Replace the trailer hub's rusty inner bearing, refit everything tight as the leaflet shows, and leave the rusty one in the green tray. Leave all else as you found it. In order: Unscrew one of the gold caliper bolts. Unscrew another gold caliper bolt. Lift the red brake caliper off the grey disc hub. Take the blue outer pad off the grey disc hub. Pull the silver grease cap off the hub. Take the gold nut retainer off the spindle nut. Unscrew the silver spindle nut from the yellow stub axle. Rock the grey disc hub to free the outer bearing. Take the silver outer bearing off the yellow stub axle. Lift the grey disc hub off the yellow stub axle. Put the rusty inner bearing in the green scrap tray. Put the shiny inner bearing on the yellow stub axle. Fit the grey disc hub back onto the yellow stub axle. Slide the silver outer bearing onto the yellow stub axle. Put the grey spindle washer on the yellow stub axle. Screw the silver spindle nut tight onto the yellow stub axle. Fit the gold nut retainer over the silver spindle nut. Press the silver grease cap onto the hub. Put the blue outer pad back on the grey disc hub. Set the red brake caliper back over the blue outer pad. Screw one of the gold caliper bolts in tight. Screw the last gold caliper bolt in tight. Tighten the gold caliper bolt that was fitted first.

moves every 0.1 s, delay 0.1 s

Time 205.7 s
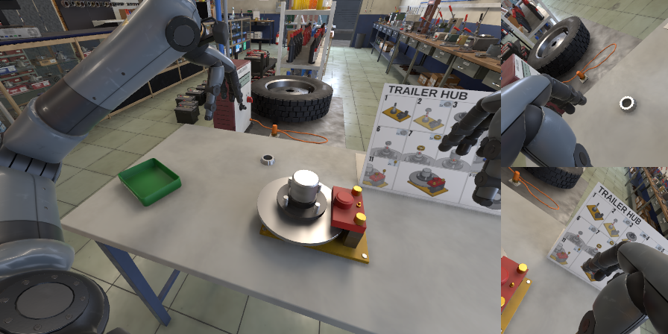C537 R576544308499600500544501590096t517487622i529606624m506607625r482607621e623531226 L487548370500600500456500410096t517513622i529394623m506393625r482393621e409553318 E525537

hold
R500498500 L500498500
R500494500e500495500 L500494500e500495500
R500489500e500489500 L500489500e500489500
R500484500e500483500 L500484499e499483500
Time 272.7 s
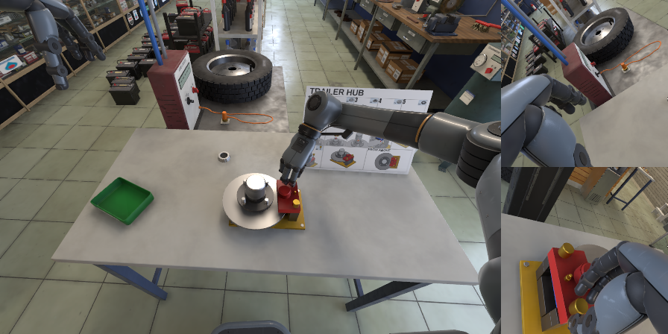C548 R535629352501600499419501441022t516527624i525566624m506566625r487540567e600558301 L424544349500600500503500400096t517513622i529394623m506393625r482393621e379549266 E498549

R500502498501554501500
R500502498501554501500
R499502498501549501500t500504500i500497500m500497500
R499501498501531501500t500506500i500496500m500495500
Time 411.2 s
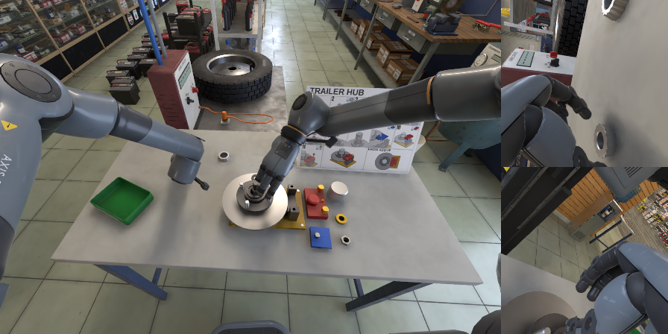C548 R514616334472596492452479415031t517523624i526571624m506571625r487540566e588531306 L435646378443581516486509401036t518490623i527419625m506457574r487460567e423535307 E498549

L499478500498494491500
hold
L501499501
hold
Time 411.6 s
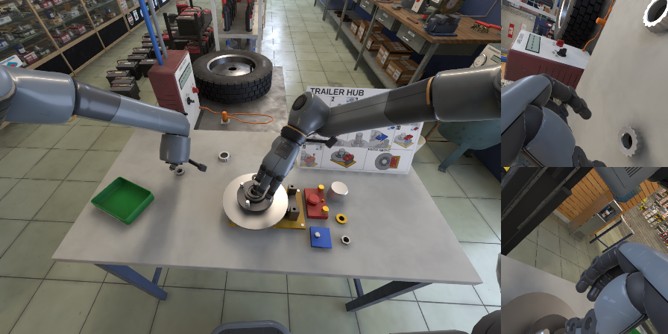C548 R514616334472596493452480415031t517523624i526571624m506571625r487540566e589531306 L435639379451587510494508400035t517489623i527419625m506457574r487460567e419531305 E498549

hold
hold
Li500499500m500500501
Lt500505501i501493501m500499510
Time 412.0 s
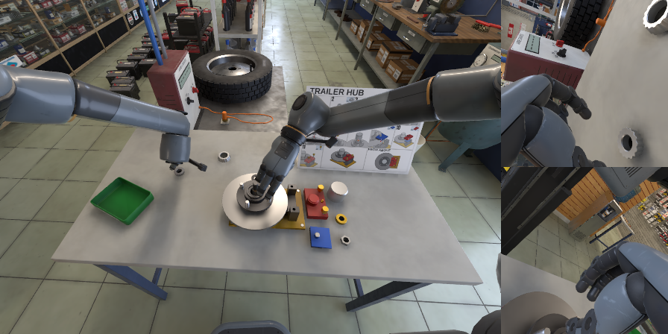C548 R514616334472596493452480415031t517523624i526571624m506571625r487540566e589531306 L435639379451586510494508400035t517489623i527419625m506457574r487460567e419531305 E498549

Lt500513501i501485501m500489531
Lt500520499i502482499m500461545
Lt500518498i502483497m500446537
Lm500455517
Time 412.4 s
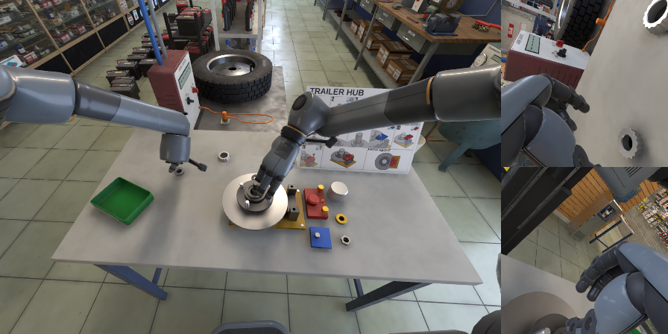C548 R514616334472596493452480415031t517523624i526571624m506571625r487540566e589531306 L435639379451586510494508400071t517505624i528401625m506433617r487460567e419531304 E498549

Lm500471502
hold
hold
L510489494501479496500t500492502i499507502m500503500
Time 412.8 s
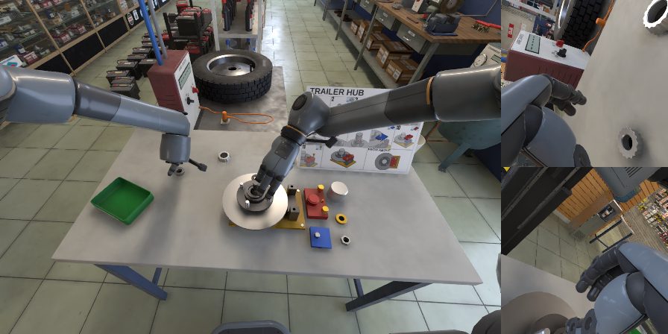C548 R514616334472596493452480415031t517523624i526571624m506571625r487540566e589531306 L435639379451586510494508400096t517512622i529394623m506394625r487460567e419531305 E498549

L519478489503459491500t500486501i499513501m500510500
L524473486505452490500t500484501i499515501m500512500
L524473485506450491500t500488500i499511500m500512500
L523473485507451493500t500489500i499511500m500512500
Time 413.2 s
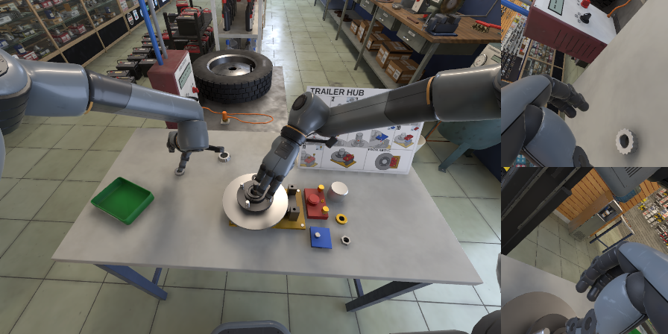C548 R514616334472596493452480415031t517523624i526571624m506571625r487540566e588531306 L443630373462592489550511414074t517497624i528409625m506404625r487460567e426532308 E498549

L523474484508451495500t500487500i499511500m500512500
L524476482508450497500t500488500i499511500m500512500
L527479481507450499500t500490500i499511500m500512500
L531484480505450501500t500493500i500505500m500511500e532515507
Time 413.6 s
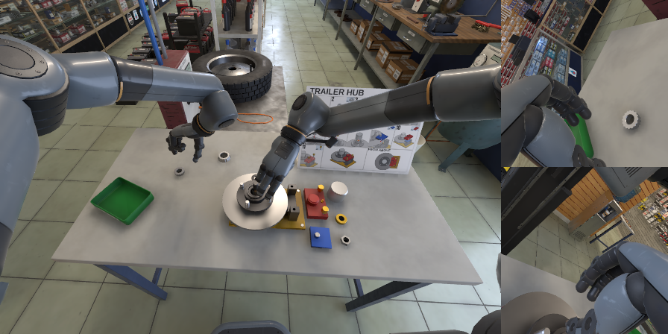C548 R514616334472596493452480415031t517523624i526571624m506571625r487540566e589531306 L454619366481596480595513473045t517483624i526422625m506420625r487460567e436536311 E498549

L533489480503451502500t500498500i500505500m500505500e537514506
L534494481501455502500t500498500m500504500e534517504
L533497481499459502500i500503499e533514502
L532499481498461501500i500501500e532505499
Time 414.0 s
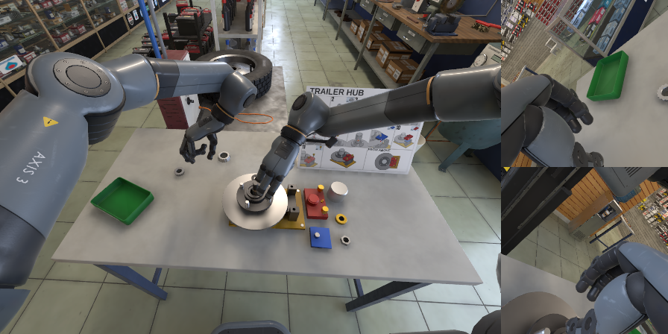C548 R514616334472596493452480415031t517523624i526571624m506571625r487540566e588531306 L469615357494597475590516541034t517479624i526429625m506428625r487460567e451542312 E498549

L534498482498461501500t500499500e525502497
L535499481498463501500e512504498
L536504479499475500500e501507501
L534508480499488499500e499509501
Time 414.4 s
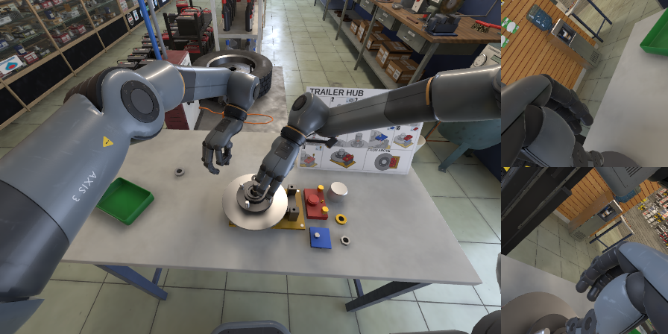C548 R514616334472596493452480415031t517523624i526571624m506571625r487540566e588532306 L484615349505596472555520581032t517478624i526429625m506429625r487460567e457543312 E498549

L522506487499495499500e502505500
Le501500499
hold
hold
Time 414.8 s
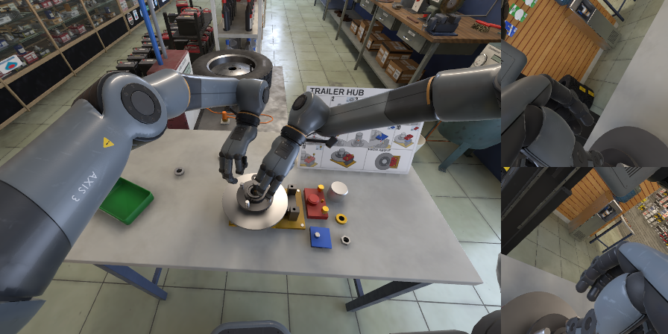C548 R514616334472596493452480415031t517523624i526571624m506571625r487540566e588531306 L492617344508596472549521585032t517478624i526429625m506429625r487460567e458544312 E498549

R501511504 L499500500500500500500
R503521508
R504525509
R503524508
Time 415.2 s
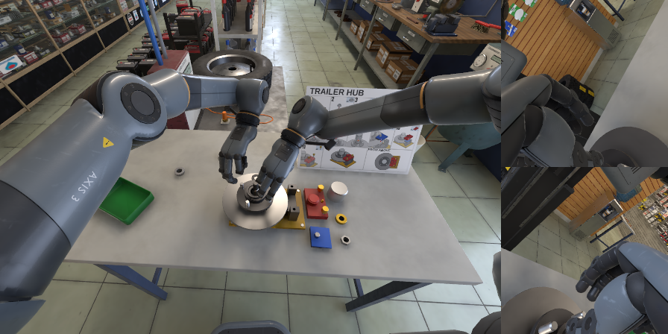C548 R515622336472596492452479415031t517523624i526571624m506571625r487540566e587536308 L492617345508596472549520585032t517478624i526429625m506429625r487460567e458545312 E498549

R502522505
R501519502501500500500
R500511499
hold
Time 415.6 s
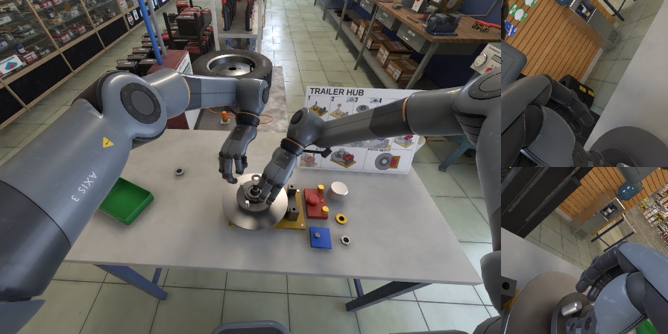C548 R516631338472596492452479414031t517523624i526571624m506571625r487540566e585542310 L492617345508596472549520585032t517478624i526429625m506429625r487460567e458545312 E498549

R500500500
hold
hold
R500502500
R500505500
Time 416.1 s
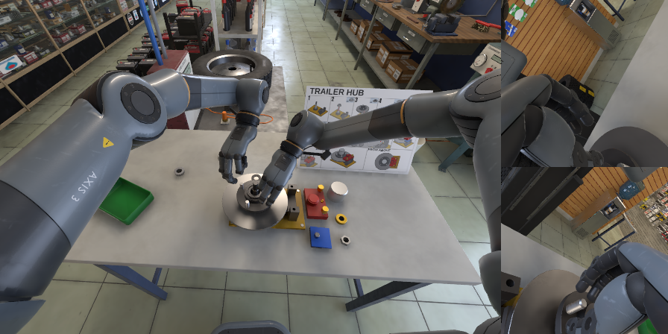C548 R516631338472596493452480414031t517523624i526571624m506571625r487540566e585542310 L492617345508596472549521585032t517478624i526429625m506429625r487460567e458545312 E498549

R500506500
R500505500500499500500
R499505499
Rt500501500i500498500m500497500
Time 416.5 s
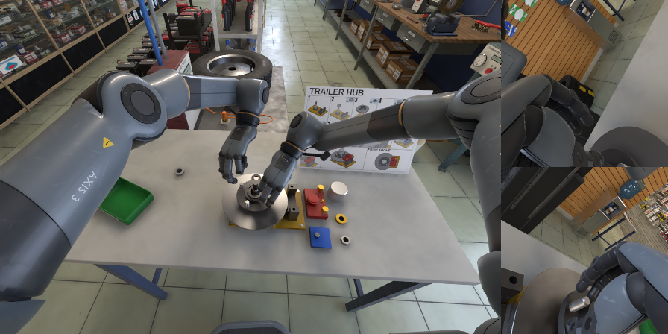C548 R516632338472596493453480414030t517524623i526571624m506571625r487540566e585543310 L492617345508596472549520585032t517478624i526429625m506429625r487460567e458545312 E498549

Rt500504500i500496500m500495500
Rm500495500
R499504499499500500500i500496500m500495500
Rt501503500i500496500m500495500
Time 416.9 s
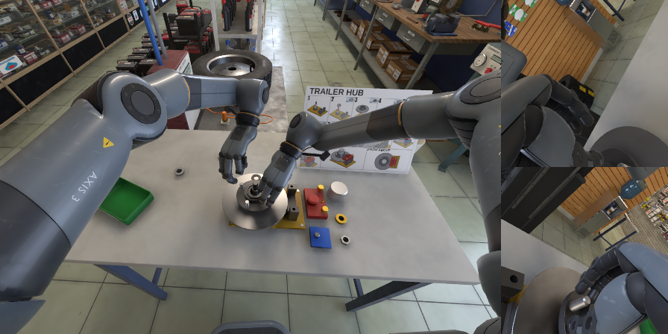C548 R516633338472596493453481414023t516527623i525567624m506566625r487540566e585543310 L492617345508596472549521585032t517478624i526429625m506429625r487460567e458545312 E498549

Ri500496500m500494499
Rt501503500i500496500m500499499
Rt501503500i500496500
Ri500496500
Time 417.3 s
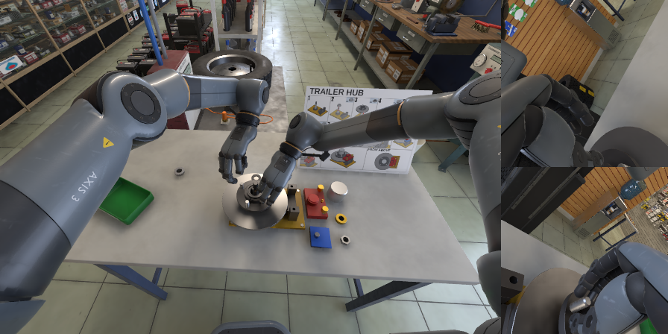C548 R516633338472596493453480414017t516529623i525562624m506564625r487540566e585543311 L492617345508596472549520585032t517478624i526429625m506429625r487460567e458545312 E498549

Rt501503501i500496500
Rt501503501i500501500
Rt501504500i500501500
Rt501505500
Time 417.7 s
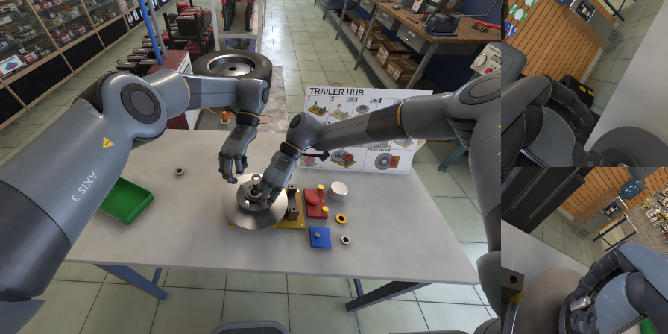C548 R516633338472596493453480414014t516532624i525561625m506565624r487540566e585543311 L492617345508596472549520585032t517478624i526429625m506429625r487460567e458545312 E498549

Rt501505500
Rt501504500
Rm500500501
Rt503520492i499489496m500490496r500500499
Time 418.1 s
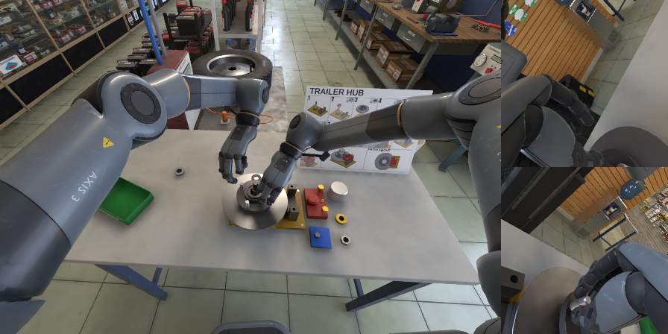C548 R516633338472596493453480414010t516537624i525562625m506565625r487540566e584543310 L492617345508596472549521585032t517478624i526429625m506429625r487460567e458545312 E498549

Rt506538478i498478491m500480490r500500497
Rt510549463i498472486m500473484
R498500500t512546465m500476486r500500497
Rt514545466i498471485m500482490r500500497
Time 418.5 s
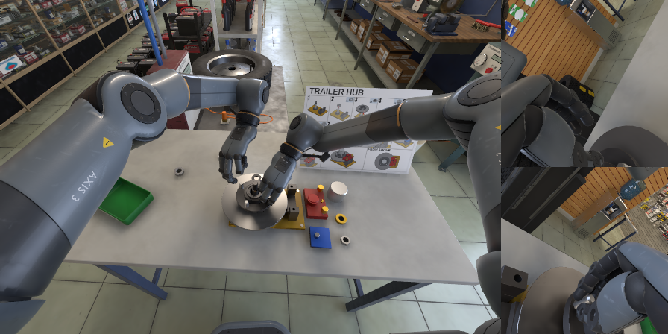C548 R516634338472596493453480414000t512544621i525559624m506557621r487540563e584543310 L492617344508596472549521585032t517478624i526429625m506429625r487460567e458544312 E498549

Rt515543467r500500497
Ri498471484r500500497
Rr500500497 L500500499500499500500
R498500500500498500500 L499501497500495500500
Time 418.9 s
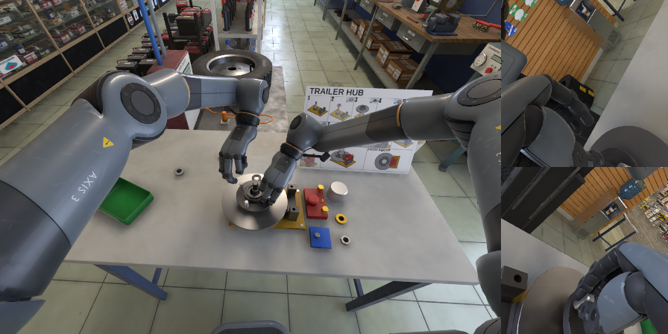C548 R516634338473596492453480414000t512544620i525559624m506557622r487540559e584543310 L492617344508596472549521585032t517478624i526429625m506429625r487460567e458545312 E498549

R498500501500495500500 L499502495500490500500
R499500503501491500500t516543467i498470484r500501499 L498502495500488499500
R500500505501488500500 L499501495500487499500
R500500507501484501500t513543467i498472485m500481488r500501499 L499501495500487500500
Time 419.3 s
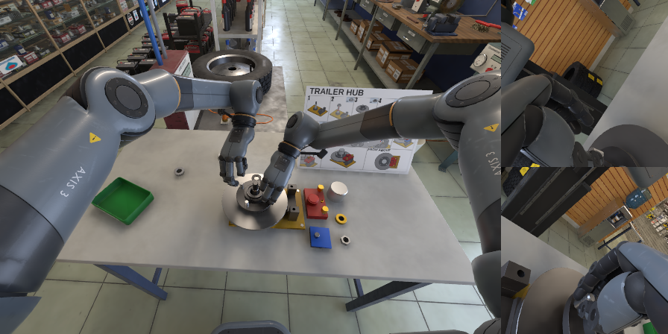C548 R517634339474596489463480409000t513545620i525559624m506557622r487541558e580545312 L492618342513596474534520592032t517478624i526429625m506429625r487460567e452543313 E498549

R501500509501482501500e481512507 L499502495500488500500
R502500511501482500500r500501499 L500503495500488499500
R502500511501482501500t515540469i497468484m500479488 L501503495500488499500
R501500510501483501500 L500502495500487500500
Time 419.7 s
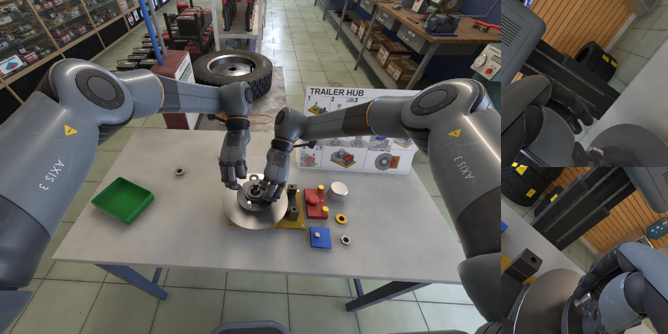C548 R517634342478596482489479403000t509549618i525561625m506557622r487542557e571550315 L492619340517596477516520597032t517478624i526429625m506429625r487460567e445541312 E498549

R500501508501486501500 L500503495500487500500
R500501506501490501500 L501505496500488499500
R500501505502494501500 L501509499499489499500
R500501504502497501500 L503516504499493500500
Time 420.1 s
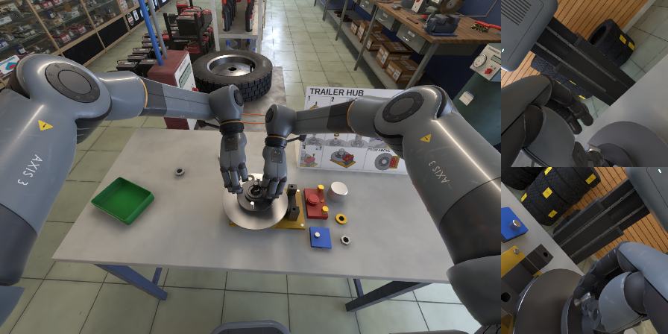C548 R517634344481596479504479402000t510549618i525562625m506558623r487542557e565552317 L493621339521596481498520598032t517478624i526429625m506429625r487460567e439541312 E498549

R500501504501498501500 L504523509500497500500
L504524508
R500501503 L502521505e504521502
L500513502e500514501
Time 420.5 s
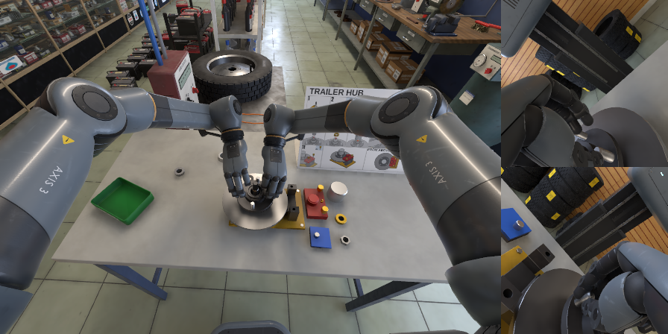C548 R517634344481596478505479402000t510549618i525562625m506558623r487542557e564552316 L494630341522596481496521598032t517478624i526429625m506429625r487460567e442550313 E498549

hold
hold
hold
hold
Lt500499500
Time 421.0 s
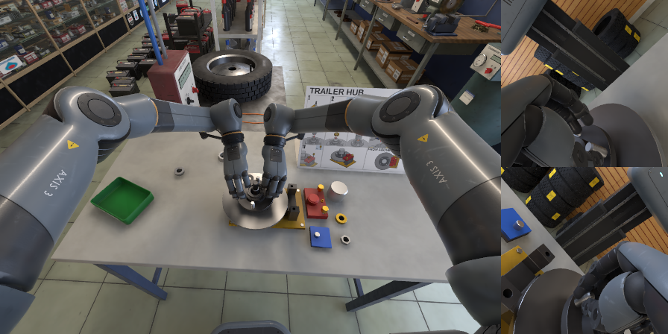C548 R517633344481596478505479402000t510549618i525562625m506558623r487542557e564552317 L494631341522596481496520598031t517477624i526429625m506429625r487460567e442550313 E498549

L500501501
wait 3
Rt514535475i498470486m500480488 L500500501
Rt510514492i499485493m500492495r500499504
Rt507485504i500502499m500507501r500498508
Rt506474505i501508500m500513502r500499507
Rt505472504i501509500m500515502r500500506
Rt502479503i501507500m500514503r500500503
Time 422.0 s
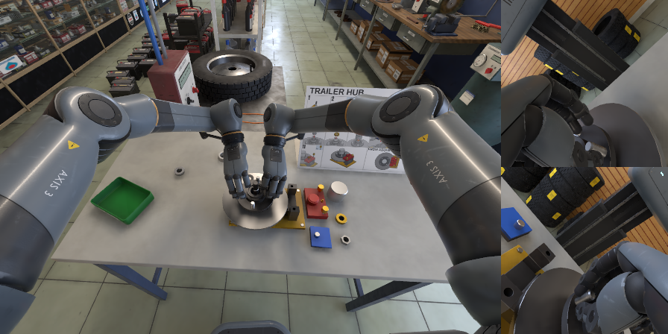C548 R517633345481596479505480402011t516537621i525569625m506562623r487541564e564552316 L494631341522596481496520598031t517477624i526429625m506429625r487460567e442550313 E498549

Rt502480502m500513502
Rt502483503i500500499m500503501
Rt502484502i500498500m500497500 L501501502
Rt501485502i500498500
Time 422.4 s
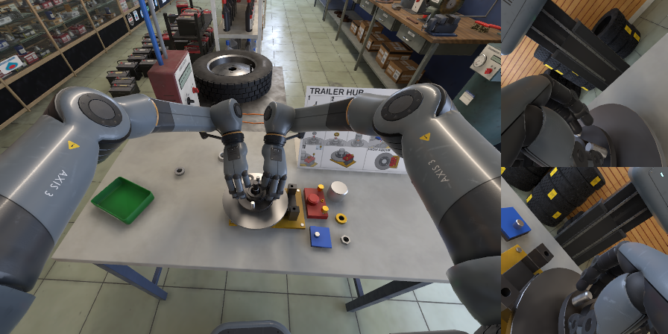C548 R517632345480596479506480402031t517526622i526572624m506575625r487540566e565551317 L494631342522596481496520598032t517477624i526429625m506429625r487460567e442551313 E498549

Rm500497499
Rt501485502i500499500
Rt501485502
R501505500500503499500 L500501502500502500500
